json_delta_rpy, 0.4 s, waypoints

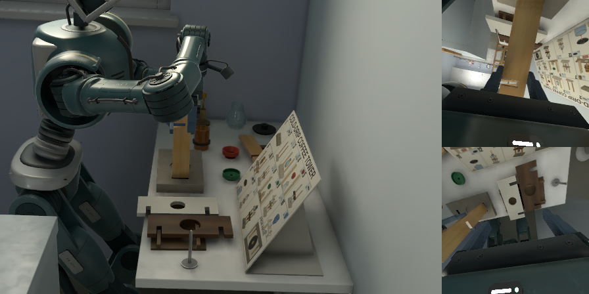R 325 -137 299, 0 0 -100, 0 -100 0, 110. L 300 51 187, 5 -89 -45, 100 6 0, 49. Base. Camera 311 -1570 890, 6 90 -42, 100 -4 6

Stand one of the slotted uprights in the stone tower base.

{"right": {"position": {"x": -0.2, "y": 0.0, "z": 0.0}}, "left": {"position": {"x": -0.1, "y": 0.1, "z": -3.6}, "rotation": {"roll": 0.0, "pitch": 0.0, "yaw": 0.1}, "grip": 0.35}, "base": {"forward": 0.1, "left": -0.1, "turn_left": 0.0}}
